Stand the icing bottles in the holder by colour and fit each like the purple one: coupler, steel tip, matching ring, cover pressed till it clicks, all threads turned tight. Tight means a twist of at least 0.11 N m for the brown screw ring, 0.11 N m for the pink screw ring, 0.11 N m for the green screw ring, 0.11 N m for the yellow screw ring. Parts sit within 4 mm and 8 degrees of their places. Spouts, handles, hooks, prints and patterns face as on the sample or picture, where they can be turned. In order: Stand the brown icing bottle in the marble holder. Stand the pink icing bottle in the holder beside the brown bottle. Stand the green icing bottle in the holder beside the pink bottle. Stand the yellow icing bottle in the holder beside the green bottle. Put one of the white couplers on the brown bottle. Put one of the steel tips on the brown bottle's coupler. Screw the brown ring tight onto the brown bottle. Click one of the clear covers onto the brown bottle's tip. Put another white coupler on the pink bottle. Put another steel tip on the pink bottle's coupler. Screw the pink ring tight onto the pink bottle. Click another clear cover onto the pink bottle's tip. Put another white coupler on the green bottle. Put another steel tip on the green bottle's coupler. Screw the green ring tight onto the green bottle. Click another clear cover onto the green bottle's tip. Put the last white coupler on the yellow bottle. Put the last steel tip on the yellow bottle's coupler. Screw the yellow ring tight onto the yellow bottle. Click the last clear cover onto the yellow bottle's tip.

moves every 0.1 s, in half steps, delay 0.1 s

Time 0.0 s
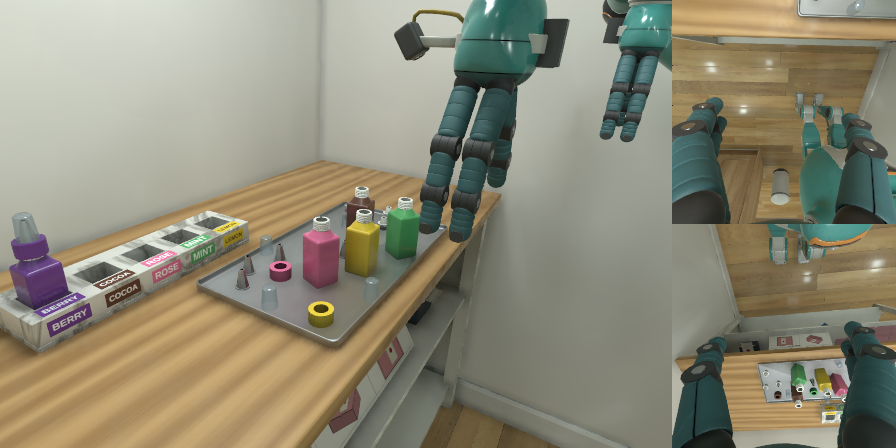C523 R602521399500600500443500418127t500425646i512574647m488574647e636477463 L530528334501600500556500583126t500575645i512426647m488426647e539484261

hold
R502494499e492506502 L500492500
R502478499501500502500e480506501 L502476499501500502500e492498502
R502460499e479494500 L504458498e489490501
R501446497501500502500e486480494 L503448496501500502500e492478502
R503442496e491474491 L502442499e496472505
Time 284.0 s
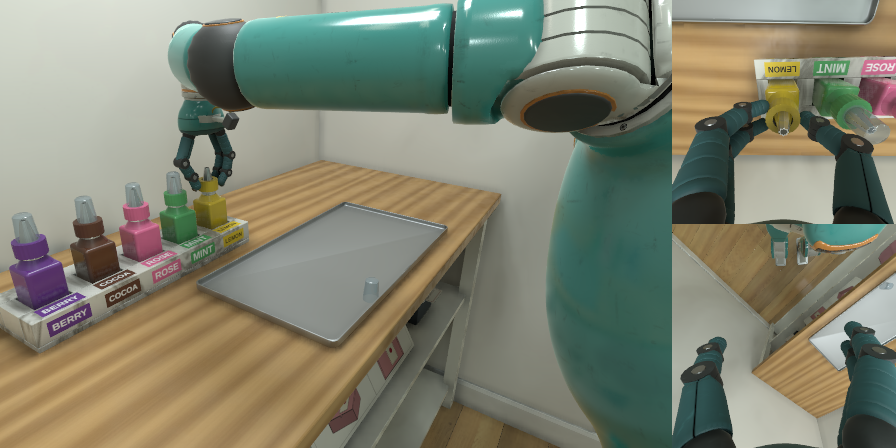C523 R605502424500600500404500471127t500425646i512574647m488574647e668470452 L442560440500600500443500418031t500524646i512477647m488477647e471505371

L500502500500544500500t500481492i500514495m500514495
L500500500500584500500t500479492i500516495m500516495
L498500501500604500500i500516495
L499500503500606500500
L501500502500608500500i500517495m500516495
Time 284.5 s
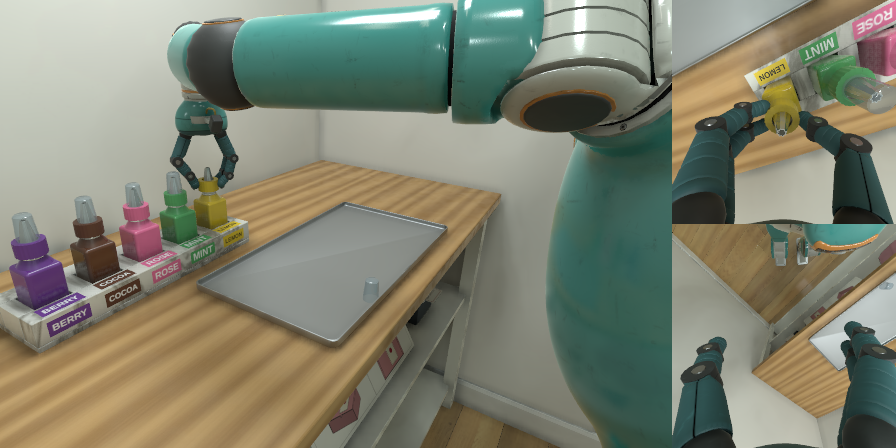C523 R605502424500600500404500471127t500425646i512574647m488574647e668470452 L442560440500600500406500466027t500522645i512477646m488478646e471505371

L500500500500608500500
L500500500500608500500
L500500500498608501500
L501500502498606501500
L501500502500606500500
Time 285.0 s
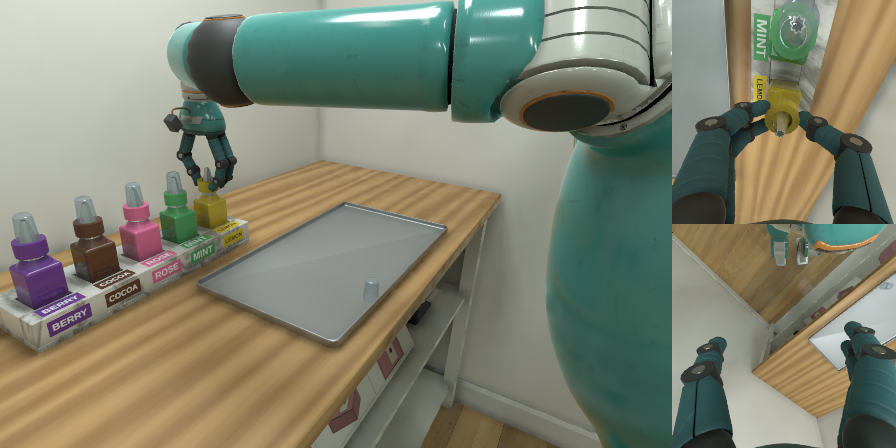C523 R605502424500600500404500471127t500425646i512574647m488574647e668470452 L442560440500600500421500561027t500522645i512478646m488478646e472504372

L500500500500608500500
L500500500500608500500
L501500502500608500500
L500500500500606500500
L500500500500606500500
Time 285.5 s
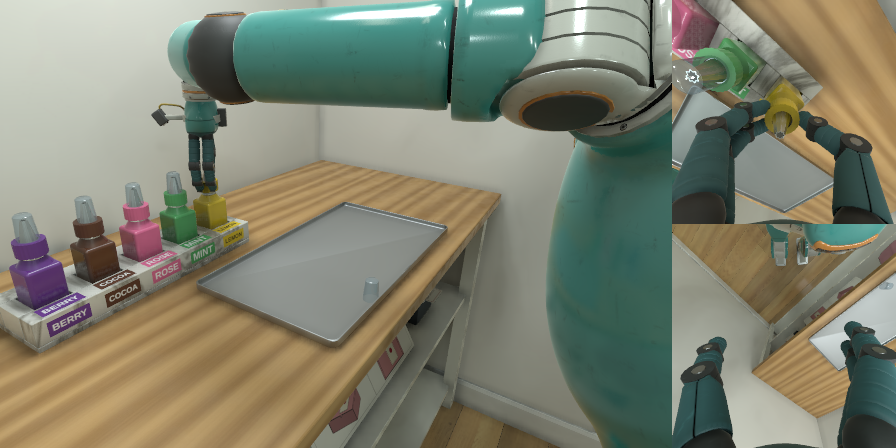C523 R605502424500600500404500471127t500425646i512574647m488574647e668471452 L443560441500600500509500600027t500522645i512478646m488478646e471504372

L500500500500608500500
L500500500500608500500
L500500500500608500500
L500500500500608500500
L499500498501608502500
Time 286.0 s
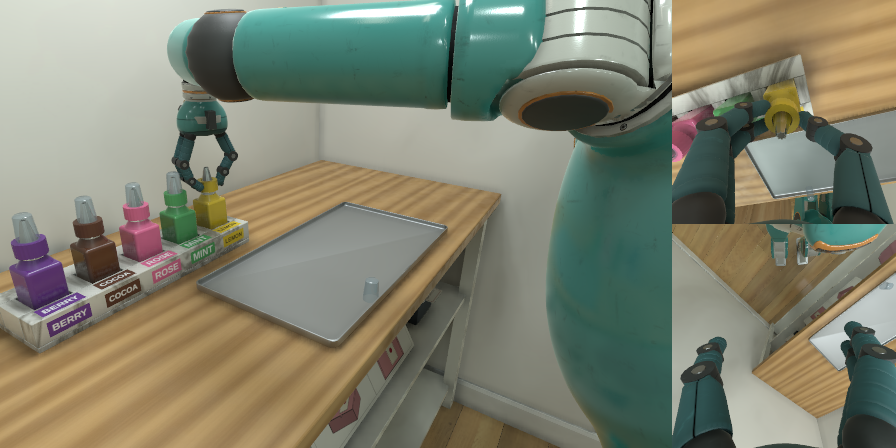C523 R605502424500600500404500471127t500425646i512574647m488574647e668471452 L443560441500600500589500546027t500522645i512478646m488478646e471503372

L499500498501606502500
L499500498498606501500
L499500498498606501500
L500500500500608500500
L499500498500608500500
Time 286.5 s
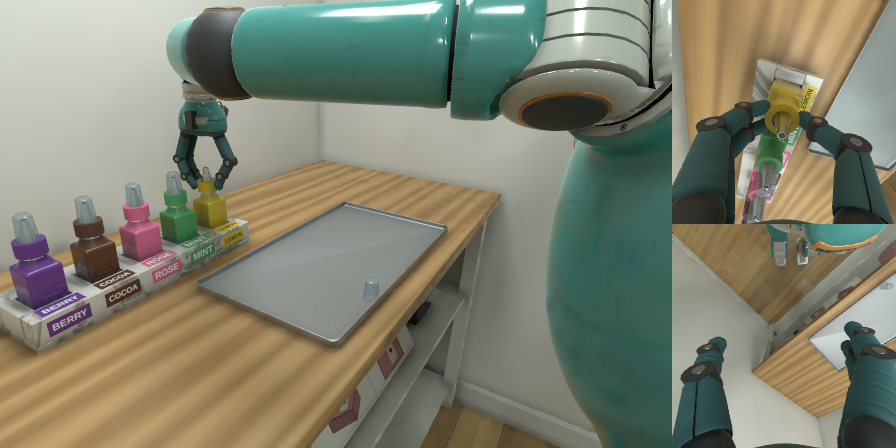C523 R605502424500600500404500471127t500425646i512574647m488574647e668470452 L443560440500600500587500451027t500522645i512478646m488478646e471503371

L497500499500600500500
L498500501500564500500
L501500502501524502500
hold
L500500500500500500500
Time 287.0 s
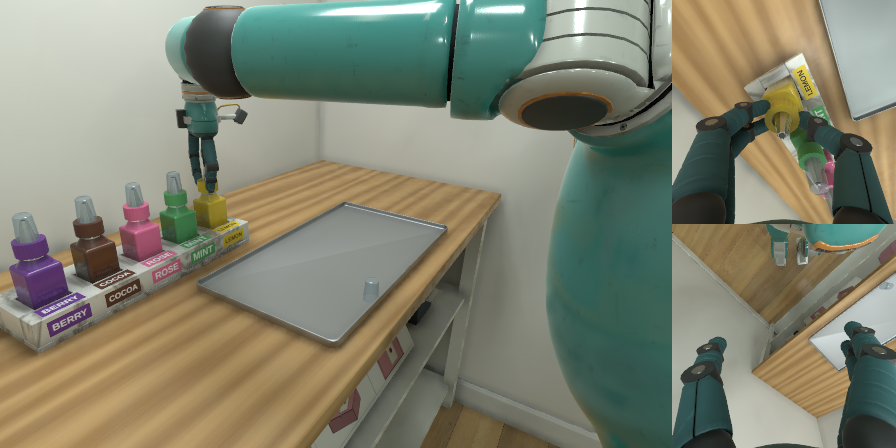C523 R605502424500600500404500471127t500425646i512574647m488574647e668470452 L443560440500600500545500411027t500522645i512478646m488478646e471502371

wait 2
L500498500t500486495i500513496m500512497
Lt500495499i500504499m500504499
Lt500501500i500499500m500499500
L500498500500492500500t500502500i500498500m500498500
L500500500500456500500t500503500i500497500m500497500
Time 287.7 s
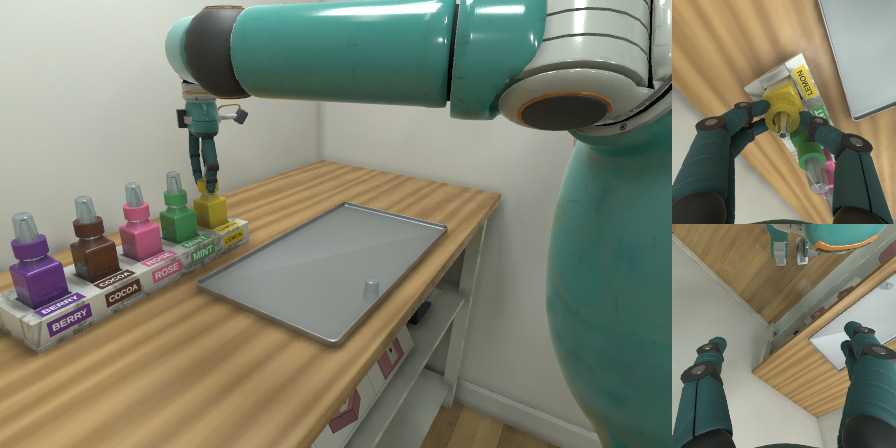C523 R605502424500600500404500471127t500425646i512574647m488574647e668471452 L443560440500600500546500411031t500524645i512476647m488476647e471502371

L500502500500418500500i500497500m500497500
L500502500500400500500
L501500502500396500500t500501500i500498500
L501500502500394500500
L501500502500396500500
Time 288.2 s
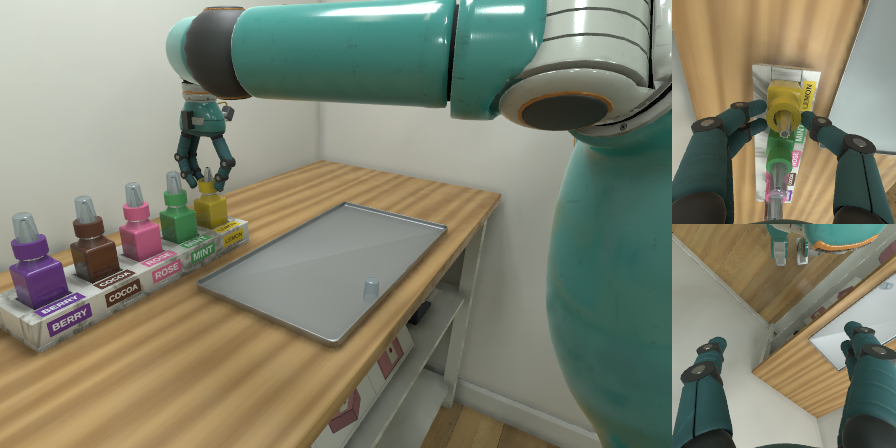C523 R605502424500600500404500471127t500425646i512574647m488574647e668471452 L443560440500600500596500471037t500527645i512473647m488473647e471503371

L500500500501396502500e502510499
L500500500501396502500
L501500502502396499500
L499502503502396499500
L499500503500394500500
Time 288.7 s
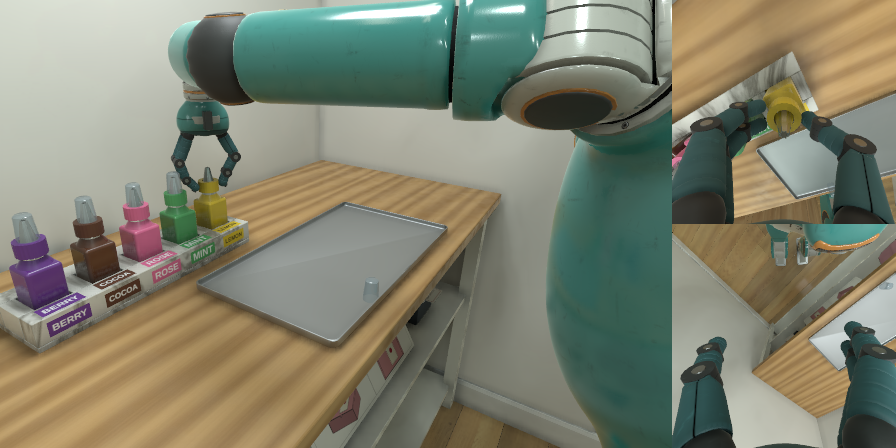C523 R605503424500600500404500471127t500425646i512574647m488574647e668470451 L443560441500600500578500563037t500527645i512472647m488473647e472504371

L498500501500394500500t500501500
L498500501500394500500
L499500498500394500500
L500500500502396499500t500501500m500499500
L497500499500396500500
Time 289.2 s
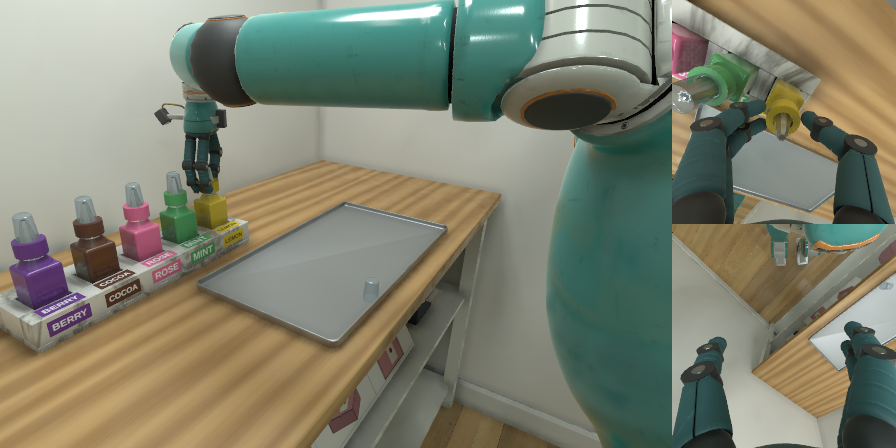C523 R605502424500600500404500471127t500425646i512574647m488574647e668470451 L442560441500600500491500600038t500528645i512472647m488473647e472505372

L498500501500396500500
L500500500500396500500
L500500500500396500500
L499500498500394500500
L499500498502394499500
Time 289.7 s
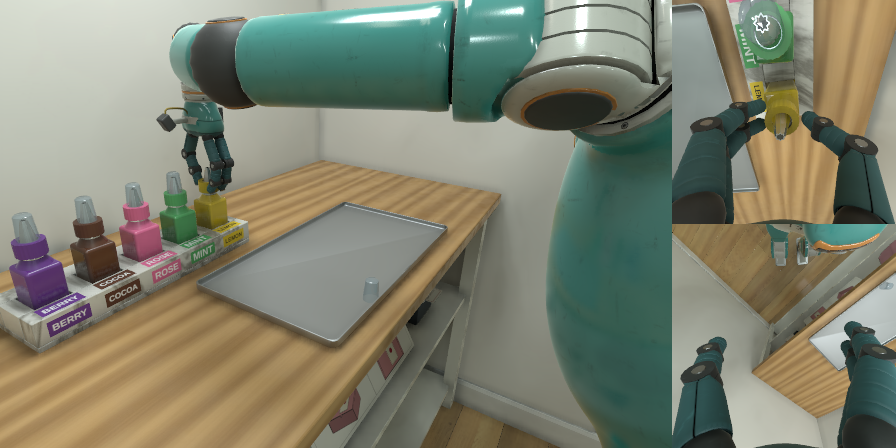C523 R605502424500600500404500471127t500425646i512574647m488574647e668470451 L442560441500600500413500548039t500528645i512472647m488472647e472505372

L499500498500402500500
L500500500500440500500
hold
L500500500500496500500
hold
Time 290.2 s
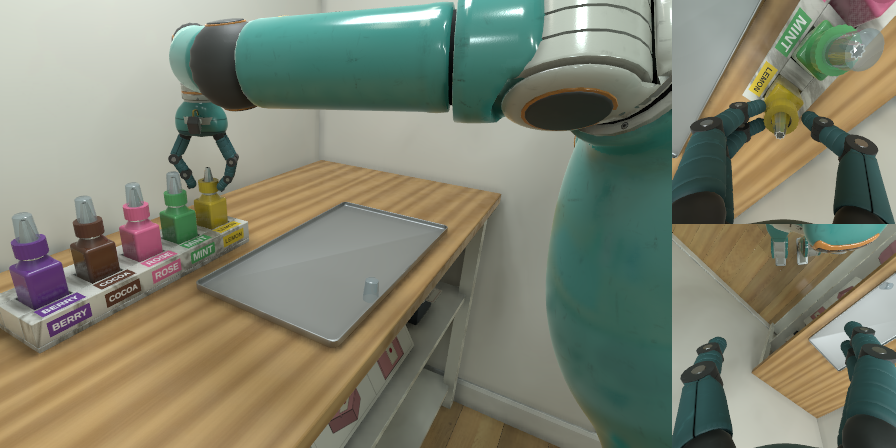C523 R605502424500600500404500471127t500425646i512574647m488574647e668470451 L442560441500600500400500494039t500528645i512472647m488472647e472505372

hold
L500498500t500496500i500505500m500504500
L503496501m500505500
Lt500496500i500506500m500505500
L500500500t500496500i500506500m500505500
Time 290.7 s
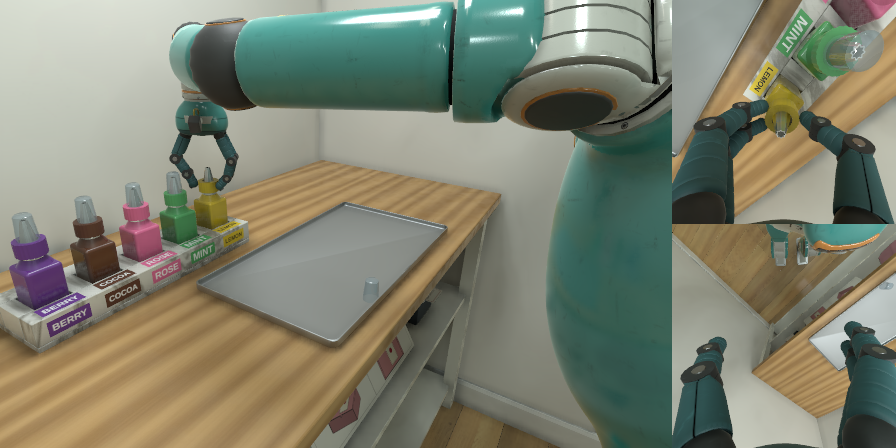C523 R605502424500600500404500471127t500425646i512574647m488574647e668470451 L442560441500600500400500493032t500525645i512476647m488476647e472505372

L498502501t500501500i500506500m500505500
L500502500500508500500t500493498i500506498m500506498
L500504500500548500500t500485495i500511496m500511496
L498504501500588500500t500477491i500515494m500515494
L498502501500606500500m500514495
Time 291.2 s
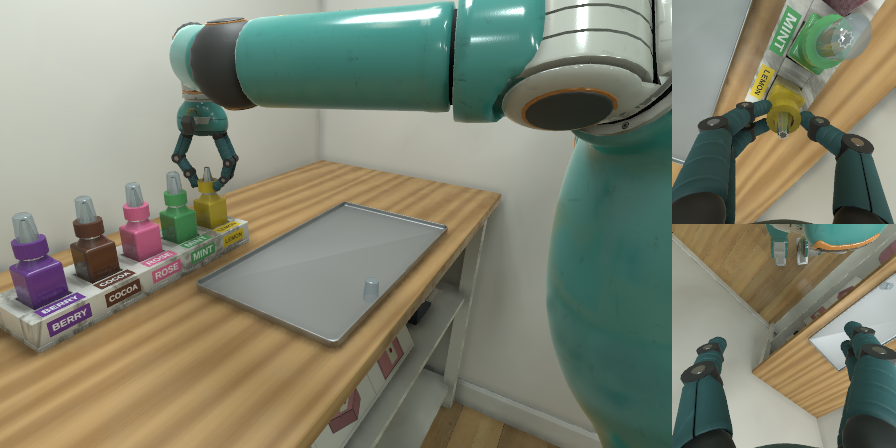C523 R605502424500600500404500471127t500425646i512574647m488574647e668470451 L442560441500600500404500527027t500523645i512479647m488479646e472505372

L501502502500610500500i500516494m500515495
L501500502500612500500
L500500500501612502500
L500500500501612502500
L500500500498614501500
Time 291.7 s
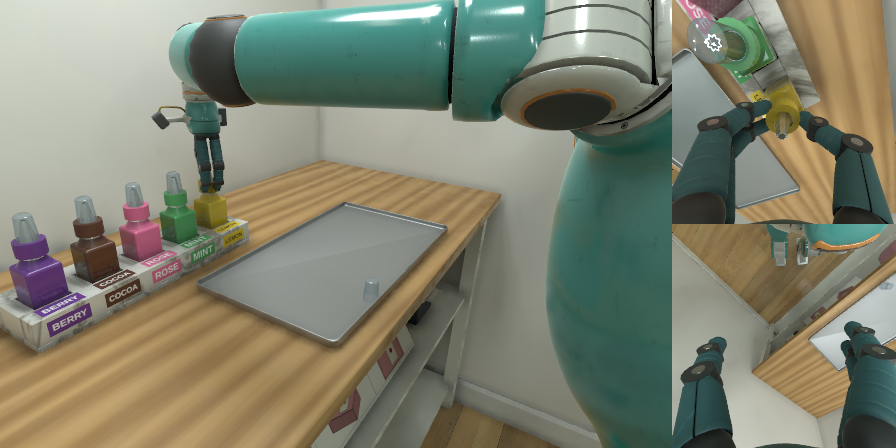C523 R605502424500600500404500471127t500425646i512574647m488574647e668470451 L442560441500600500475500597027t500523645i512479646m488479646e472504372

L501500502498612501500
L501500502500612500500
L500500500500612500500
L500500500500610500500
L500500500500610500500
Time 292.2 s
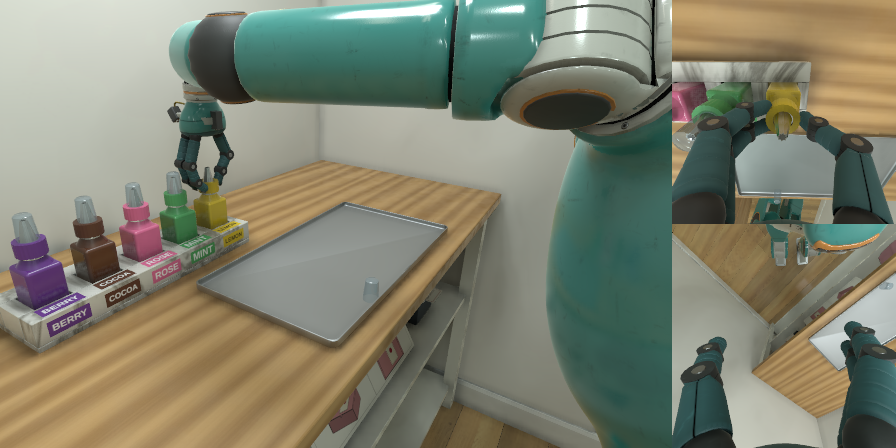C523 R605502424500600500404500471127t500425646i512574647m488574647e668470451 L443561441500600500571500571027t500523645i512479646m488479646e472503372

L500500500500610500500
L500500500500594500500
L500500500500576500500
L500500500500566500500
L500500500500564500500
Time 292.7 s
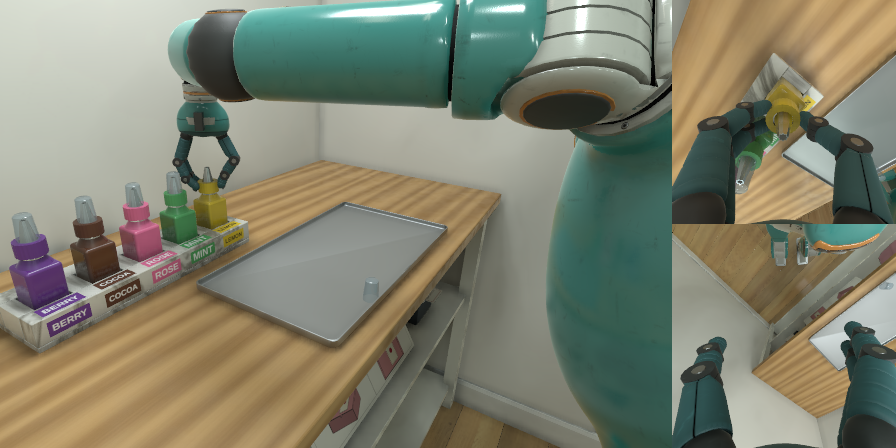C523 R605502424500600500404500471127t500425646i512574647m488574647e668470451 L443561441500600500600500496027t500523645i512479646m488479646e472503372

L500502500500556500500
L500502500500544500500
L500500500500526500500
hold
L500500500500498500500
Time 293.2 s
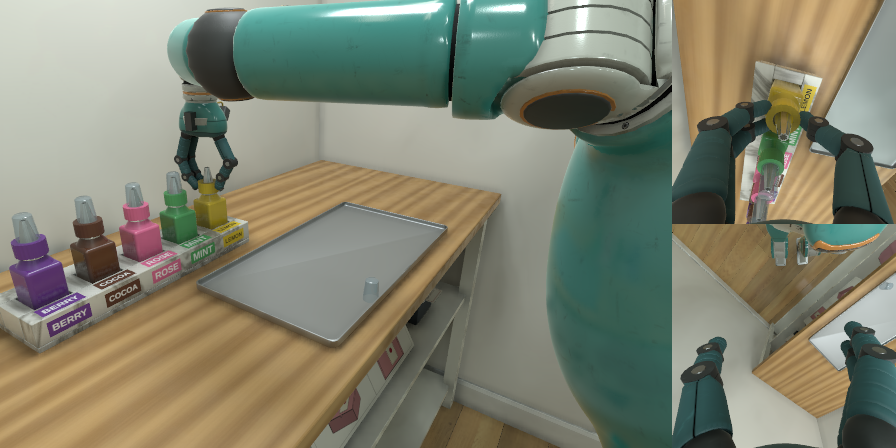C523 R605502424500600500404500471127t500425646i512574647m488574647e668470451 L443561440501600500594500465027t500523645i512479646m488479646e472503371

hold
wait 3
Lt500486496i500511497m500510497
L499498503t500497499i500503499m500502499
Lt500501500i500499500m500499500
L500494500t500502500i500497500m500497500
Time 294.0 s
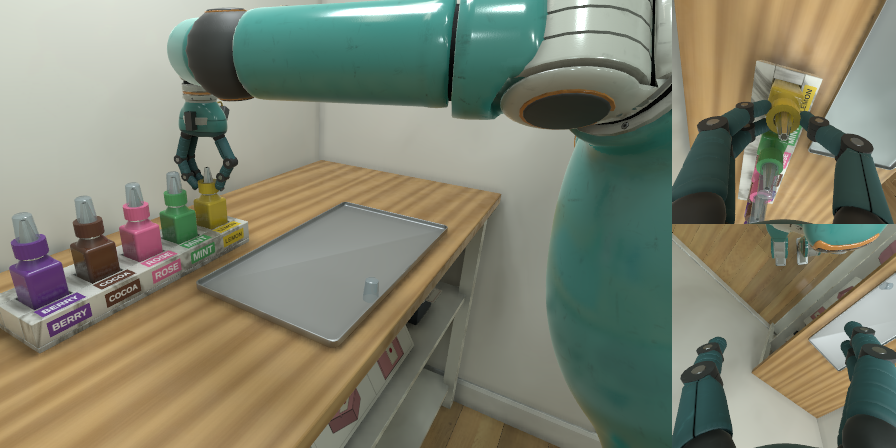C523 R605502424500600500404500471127t500425646i512574647m488574647e668470451 L443561440501600500594499467030t500525645i512478647m488478646e472503372

L500476500t500503500i500496500m500496500
L502456499t500503500i500496500
L504446495500498500500m500497500
L513448491498494501500i500497500m500497500
L534464478500484500500t500501500
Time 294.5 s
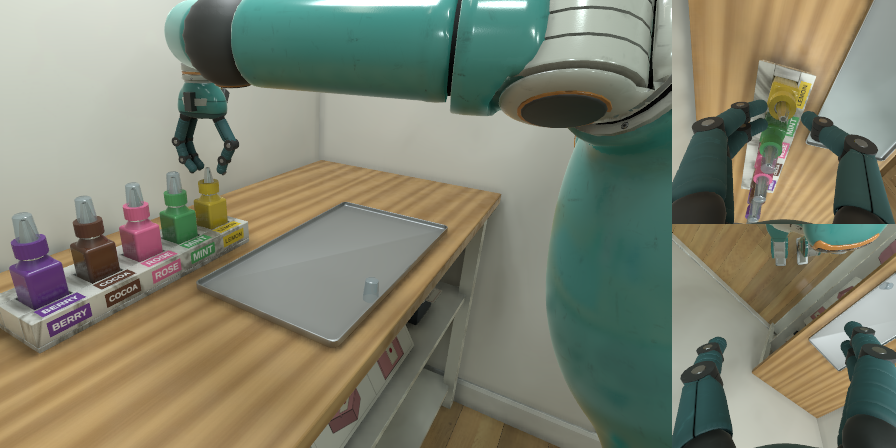C523 R605502424500600500404500471127t500425646i512574647m488574647e668470451 L444550440500600500595500468038t500528645i512473647m488473646e471498370

L557488463500476500500
L572508448500470500500i500499500
L581520444500464500500t500501500
L586530441500462500500
L587536443499462498500
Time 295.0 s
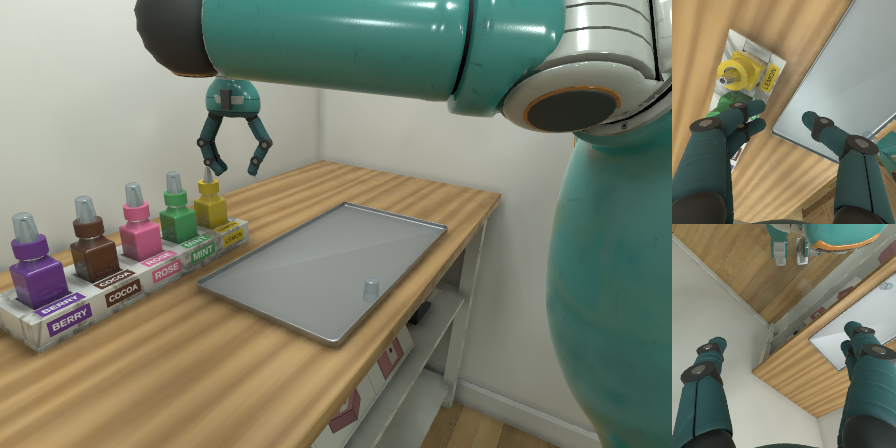C523 R605502424500600500404500471127t500425646i512574647m488574647e668470451 L464552426499600500600501497040t500529645i512472647m488472646e466495351

L586538444501464497500
L584540445501464497500
L585542442501464497500
L586542444499464498500
L584542445500464500500
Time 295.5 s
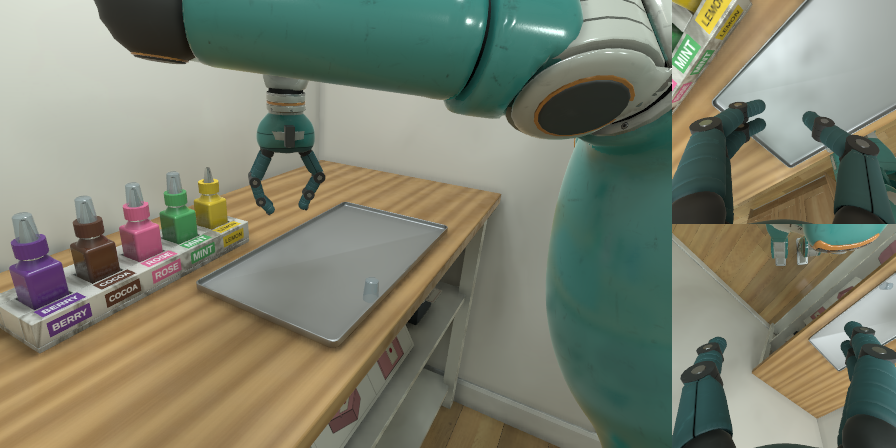C523 R605502424500600500404500471127t500425646i512574647m488574647e668470451 L487563410500600500595500530041t500530645i512472647m488472646e465492340

L582544446500464500500
L584546445501462497500
L582544446501464497500
L575540449499466498500
L565534457500470500500
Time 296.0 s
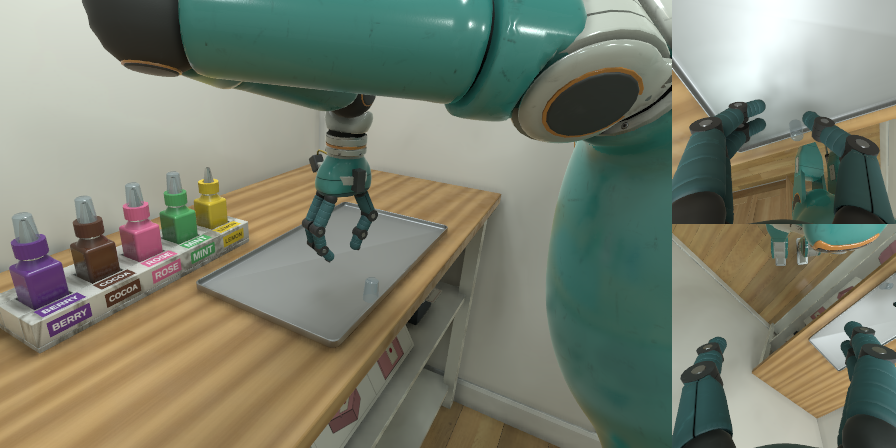C523 R605502424500600500404500471127t500425646i512574647m488574647e668470451 L509574395500600500580500560041t500530645i512472647m488472646e465496338

L550524467500478500500
L535514477499484498500e500540500
L517506489e500532496
L504504495e500516496
hold
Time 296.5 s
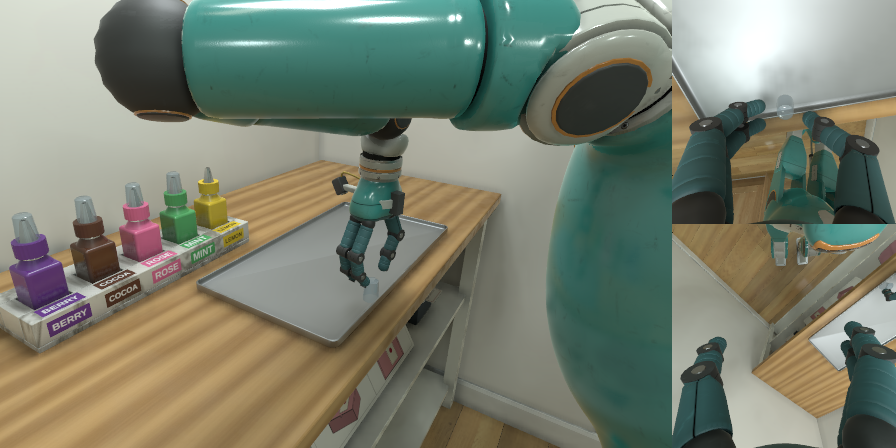C523 R605503424500600500404500471127t500425646i512574647m488574647e668470451 L517578390500600500572500569041t500530645i512472647m488472646e465504338

hold
hold
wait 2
L504514500t500496500i500505500m500504500
L507530501
L504532500t500496500m500504500
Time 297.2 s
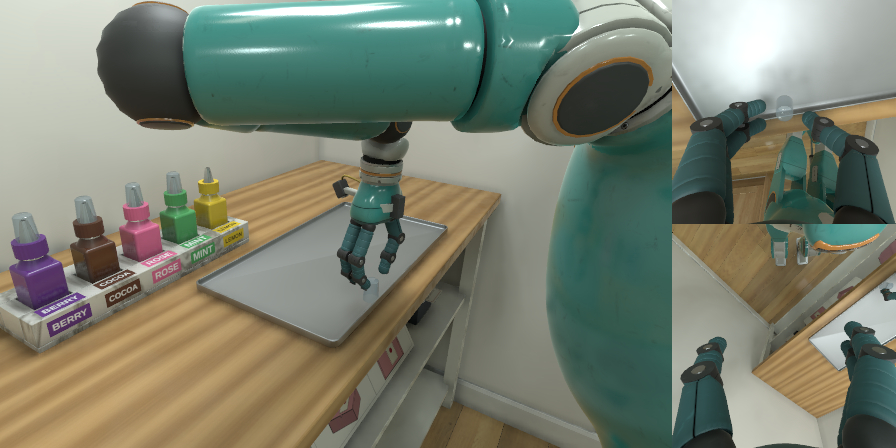C523 R605502424500600500404500471127t500425646i512574647m488574647e668470451 L518581390500600500572500569036t500527645i512475647m488474646e465507339

L502526499501498502500t500496499i500504499m500503499
Lt500499500i500501500m500501500
L500504500500500500500t500494498i500505498m500504499
L500500500t500501501i500499500m500499501
Lt500501501m500500501
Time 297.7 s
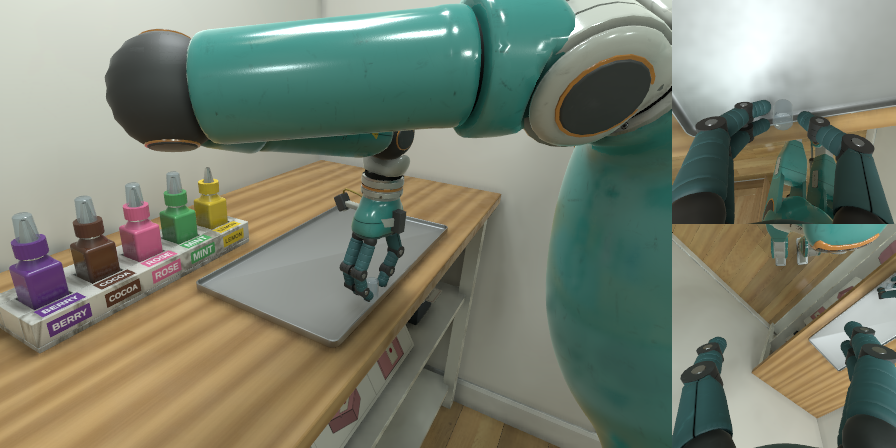C523 R605502424500600500404500471127t500425646i512574647m488574647e668470451 L518584390500600500572500569029t500524645i512478646m488477646e465510339

Lt500499501i500502501m500502501
Lt500496500m500505500
Li500504500m500505500
Lt500496500i500505500m500505500
Lt500496500i500505500m500505500
Lt500496500i500505500m500505500
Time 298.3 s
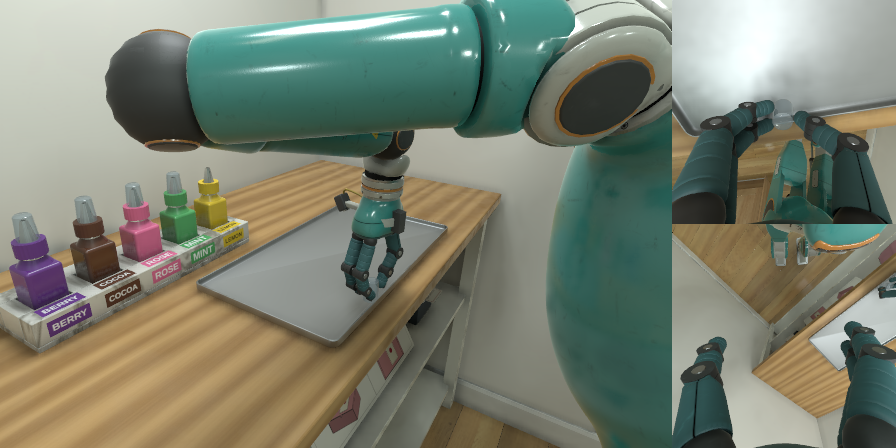C523 R605502424500600500404500471127t500425646i512574647m488574647e668470451 L518584390500600500572500569019t500519645i512483647m488483647e465510339

Lt500498500i500505500m500505500
Lt500501500i500500499m500505500
Lt500498499i500502499m500502499
Lt500492497i500506498m500504498
Lt500487495i500509497m500506497
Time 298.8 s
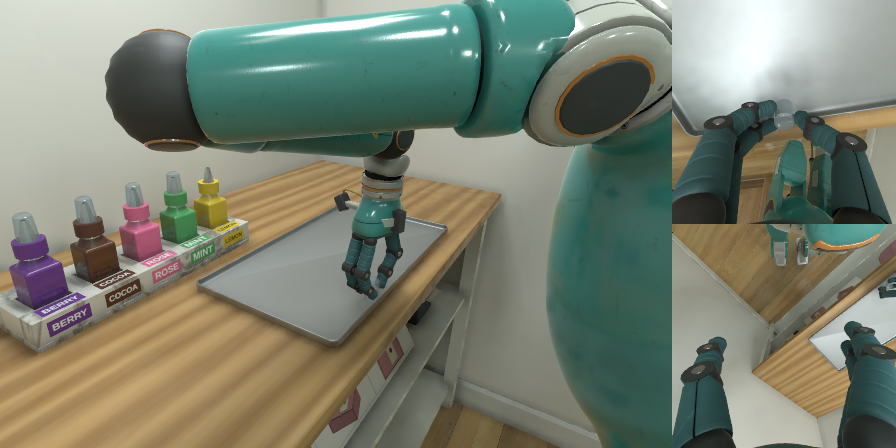C523 R605502424500600500404500471127t500425646i512574647m488574647e668470451 L518584390500600500572500569016t500518645i512485646m488486647e465510339

Lt500490497i500507498
L500498500
L498482501
L496466505500498500500t500492497
L479458516502490499500
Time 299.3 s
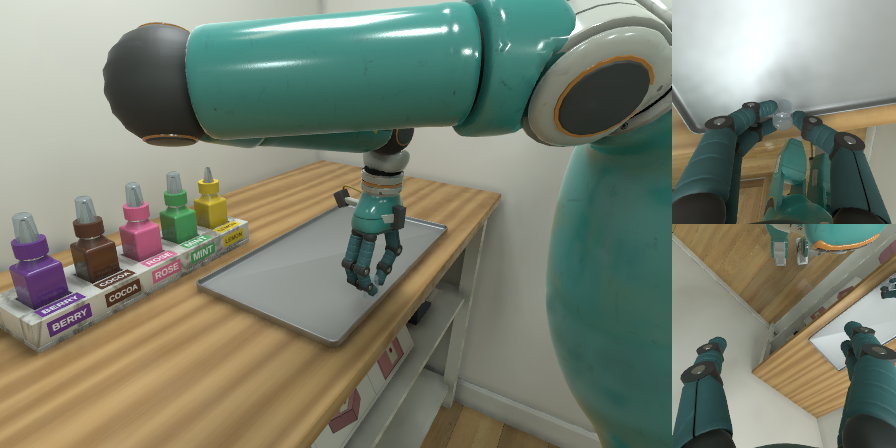C523 R605502424500600500404500471127t500425646i512574647m488574647e668470451 L518581390500600500572500570014t500516645i512485647m488486646e465507339

L459456526500482500500
L441454538500476500500
L430452548500470500500
L423452552500466500500
L423456552500466500500
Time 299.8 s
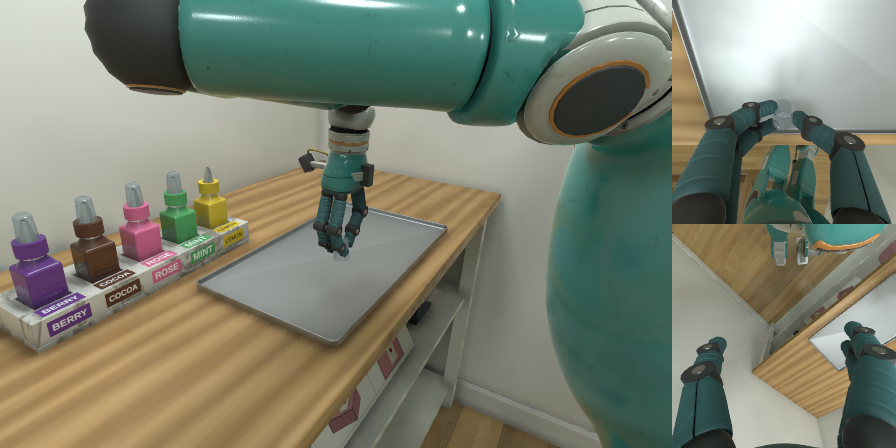C523 R605502424500600500404500471127t500425646i512574647m488574647e668470451 L502568401500600500553500585014t500516645i512485647m488486646e465497337

L421458553500466500500
L421458551500466500500
L421460551500466500500
L421460553501466502500
L421462553501466502500
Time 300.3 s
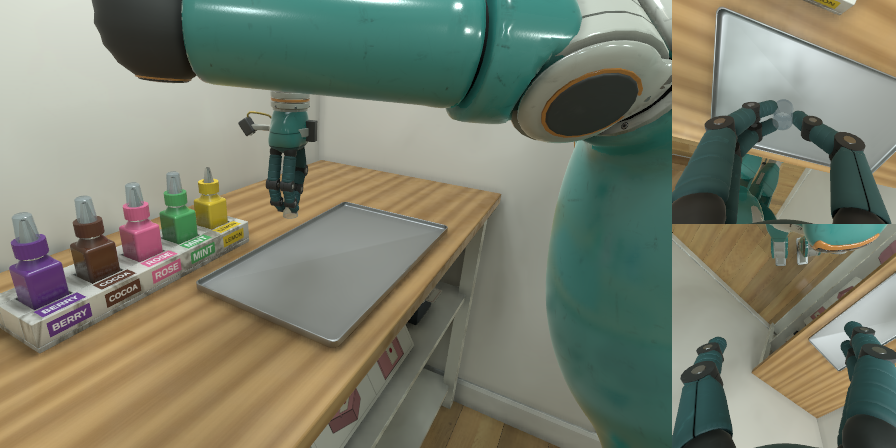C523 R605502424500600500404500471127t500425646i512574647m488574647e668470451 L480557415500600500523500597014t500516645i512485647m488486646e465497342

L420462554501466502500t500491496i500508497m500507497
L421464551500466500500t500490496i500509497
L421466551500466500500t500489496i500510497m500508497
L418466554501464502500m500509497
L420470554501464502500
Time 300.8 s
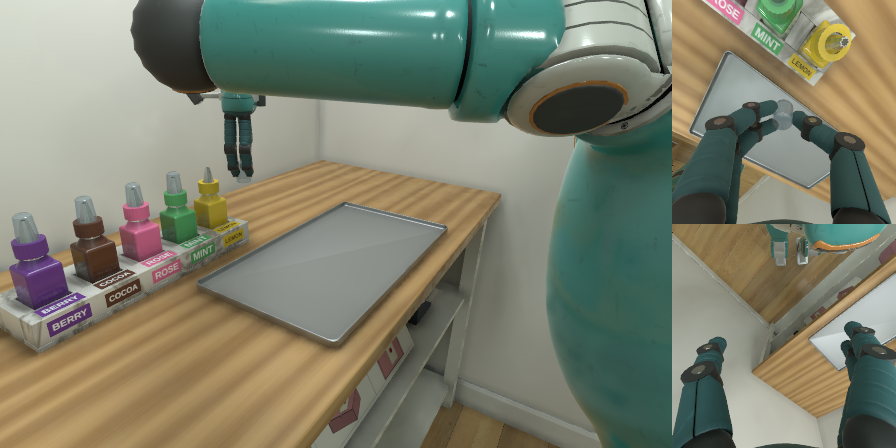C523 R605502424500600500404500471127t500425646i512574647m488574647e668470451 L458547430501600500490500600013t500516645i512485647m488487646e467499357

L429474549501468502500i500510496
L438480542501474502500
L454488529499480503500
L470494520499486503500
L483504511
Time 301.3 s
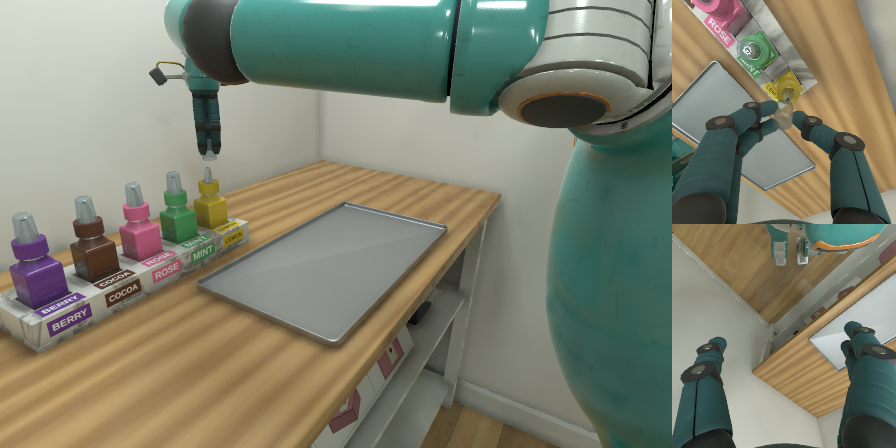C523 R605502424500600500404500471127t500425646i512574647m488574647e668470451 L443542440501600500468501595013t500516645i512486646m488487646e472498373

L493512504501498502500
L498512501
hold
hold
hold
hold
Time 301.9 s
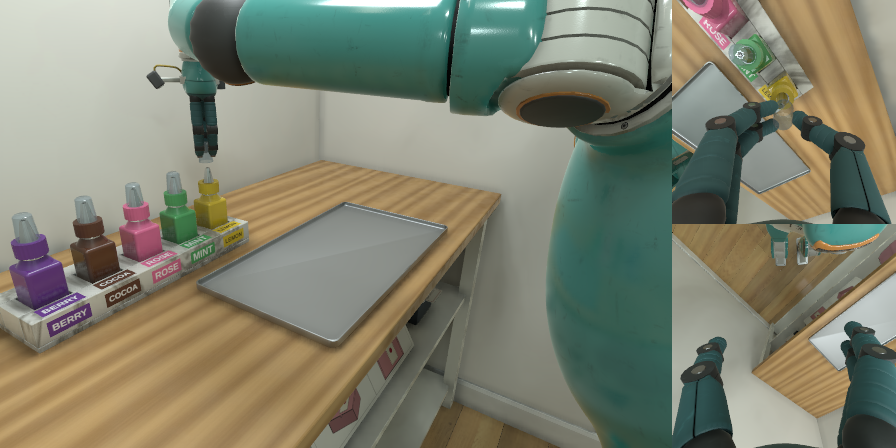C523 R605502424500600500404500471127t500425646i512574647m488574647e668470451 L443544441500600500467500595013t500516645i512486646m488487646e472499373

L501504497
L501510497
L502512499
L503512501
L502512499
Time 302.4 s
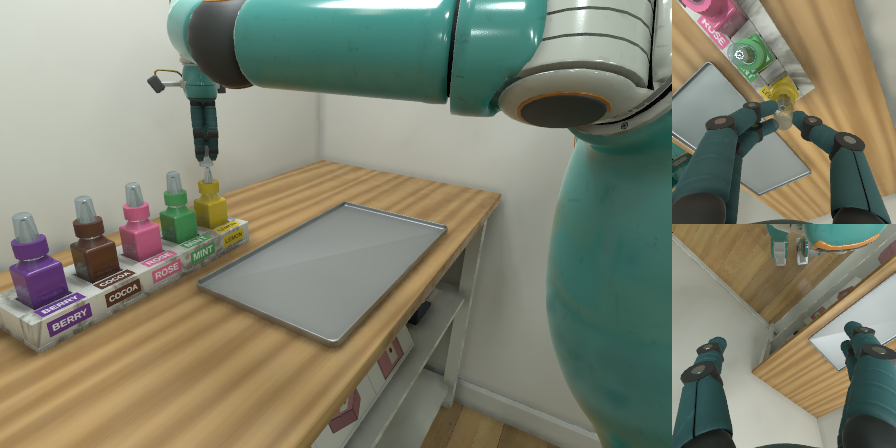C523 R605502424500600500404500471127t500425646i512574647m488574647e668470451 L443546440500600500467500595013t500516645i512486646m488487646e472500372

L500512500
L500510500
L500510500
L500510500
L500512500
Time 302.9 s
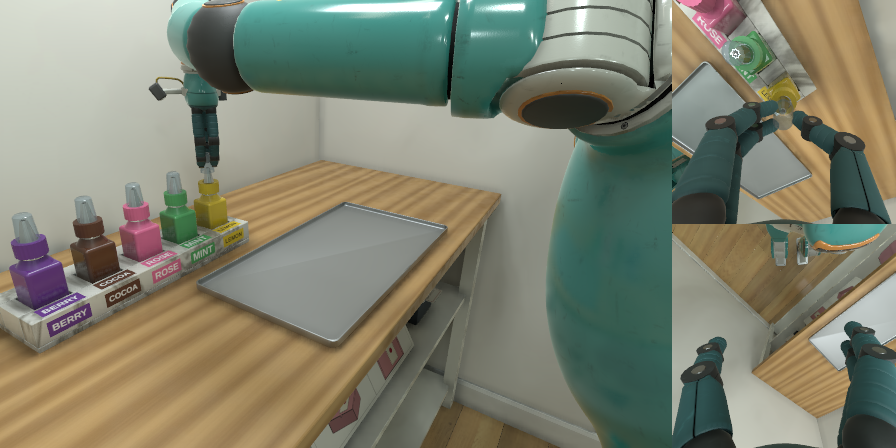C523 R605502424500600500404500471127t500425646i512574647m488574647e668470451 L443549440500600500467500595013t500517645i512486646m488487646e472501372

L500512500
L500512500
L500512500
L500512500
L500510500
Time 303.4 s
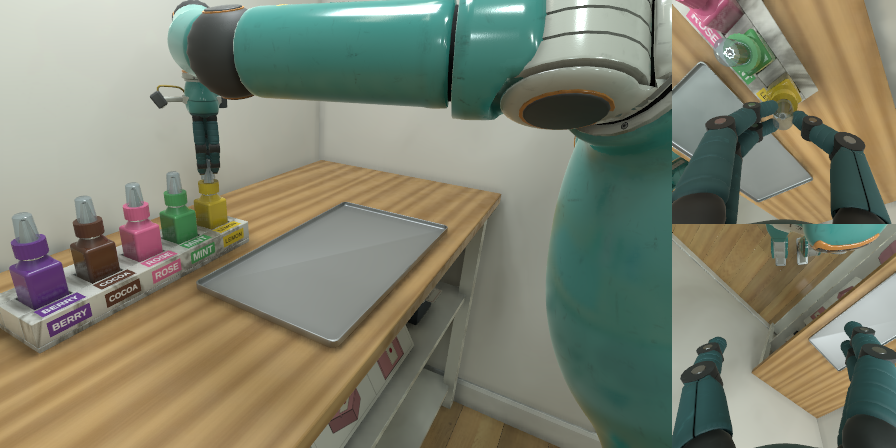C523 R605502424500600500404500471127t500425646i512574647m488574647e668470451 L443553440500600500467500595013t500517645i512486646m488487646e472503372

L500510500
L500512500
L500514500
L499518498
L497522499
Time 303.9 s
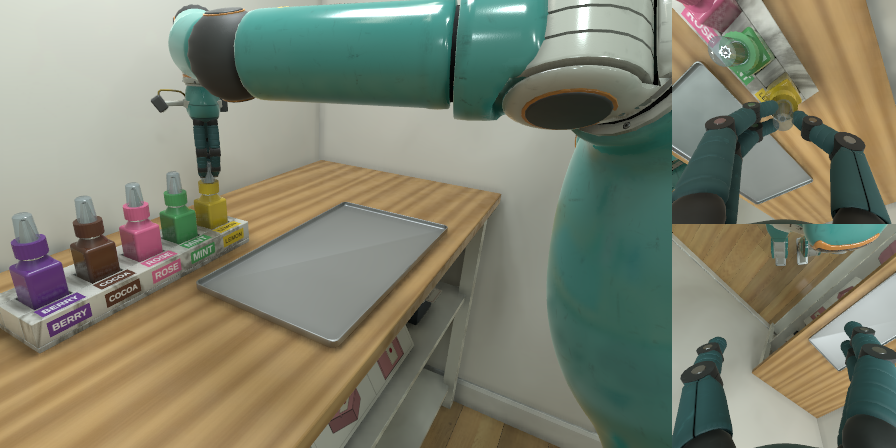C523 R605502424500600500404500471127t500425646i512574647m488574647e668470451 L443554440500600501467499595013t500516645i512486646m488487646e472503372

L497526499
L499530498
L500532500
R496500502 L496502502
L498500501
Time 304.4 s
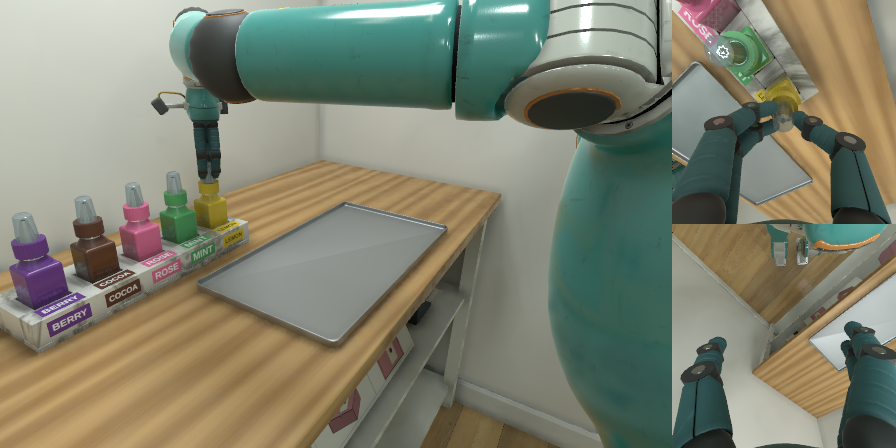C523 R605503424500600500404500471127t500425646i512574647m488574647e668471451 L443554440500600500467500595013t500517645i512486646m488488646e472503372

hold
L499504498
hold
hold
L500504500t500492497i500507498m500506498
Lt500498499i500502499m500502499
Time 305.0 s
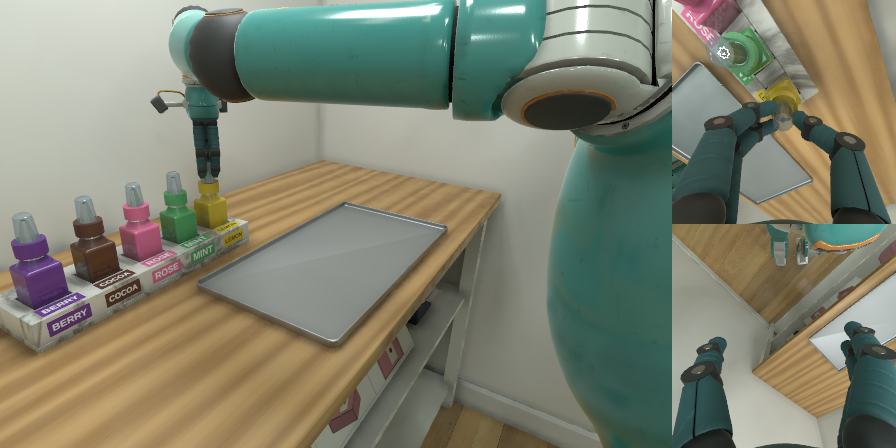C523 R605503424500600500404500471127t500425646i512574647m488574647e668470451 L443554441500600500467500595013t500517645i512485646m488487646e472503372

L499502498t500501500i500499500m500499500
L499500498t500502500i500498500m500498500
L500486500t500503500i500497500m500497500
L502470499t500504500i500495500m500494500
L508460494t500513500i500486500m500484500
L520462487t500513500i500485500m500483500
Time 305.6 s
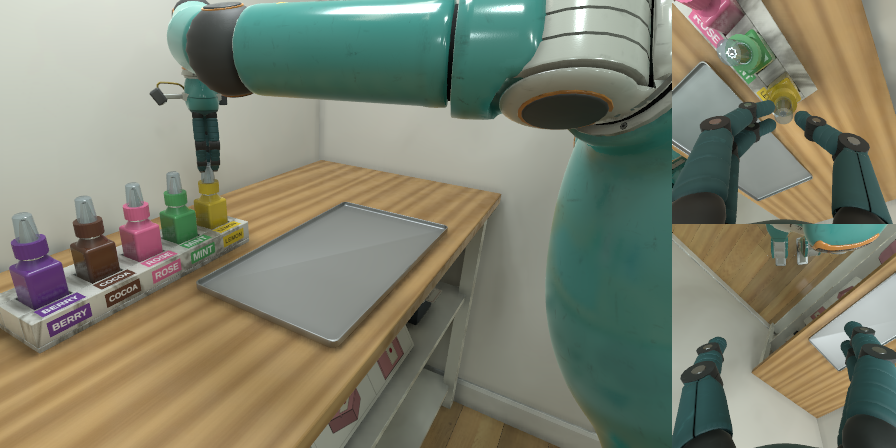C523 R605502424500600500404500471127t500425646i512574647m488574647e668470451 L444549440500600500467500595027t500523645i512479646m488480646e471501371

L542466476t500511500
L558470465i500494500
L569476455
L576478451
L572484456
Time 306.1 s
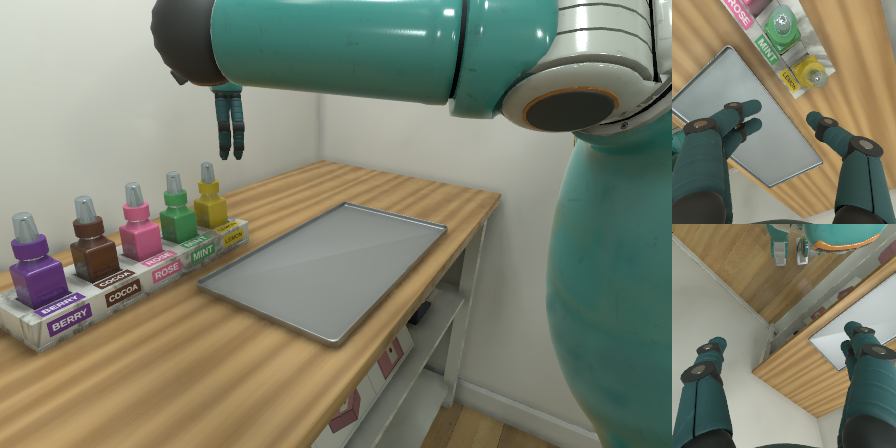C523 R605502424500600500404500471127t500425646i512574647m488574647e668470451 L459541430499600500467500595050t500534645i512468646m488467646e467497357

L562488463
L545492474
L531494481
L515498490
hold
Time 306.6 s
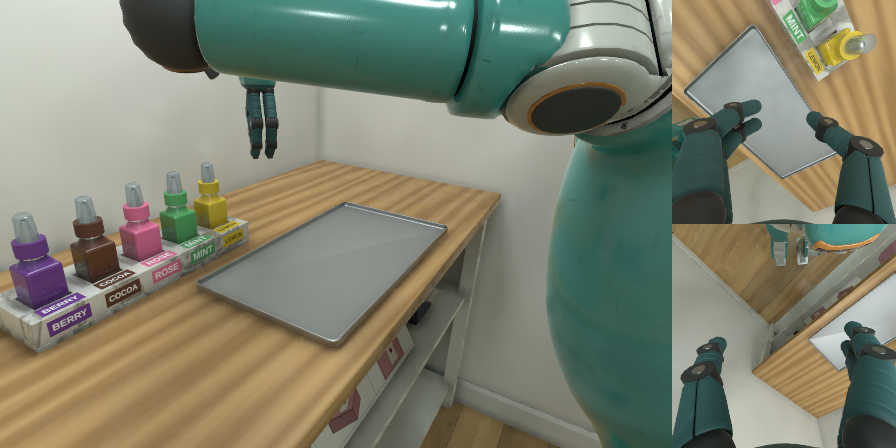C523 R605503424500600500404500471127t500425646i512574647m488574647e668470451 L470538423500600500467500595050t500534645i512468646m488467646e466494350

hold
hold
hold
hold
hold
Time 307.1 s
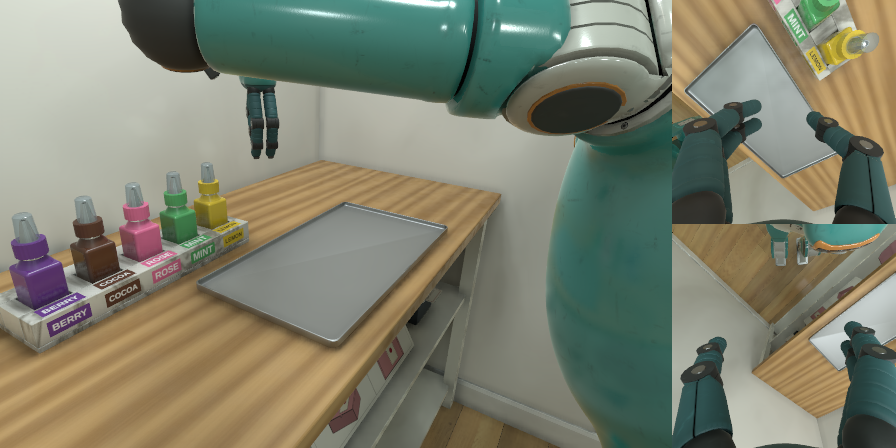C523 R605503424500600500404500471127t500425646i512574647m488574647e668470451 L470539423500600500467500595050t500534645i512468646m488467646e466494350

hold
hold
hold
hold
hold
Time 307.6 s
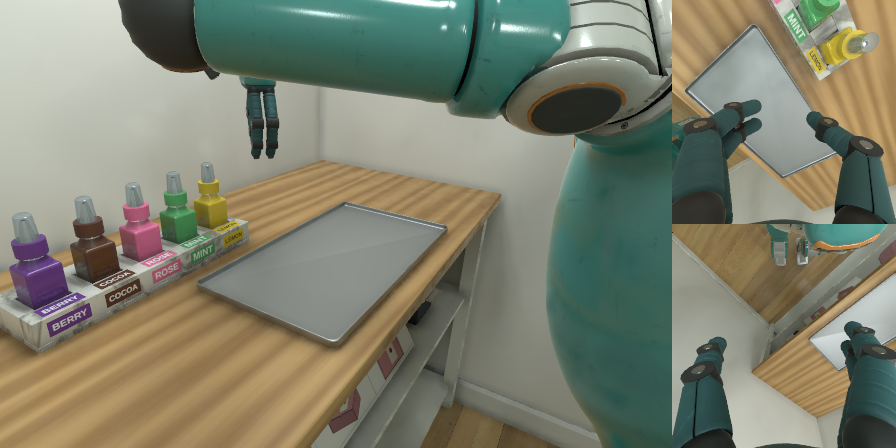C523 R605503424500600500404500471127t500425646i512574647m488574647e668470451 L470539423500600500467500595050t500534645i512468646m488467646e466494350

done
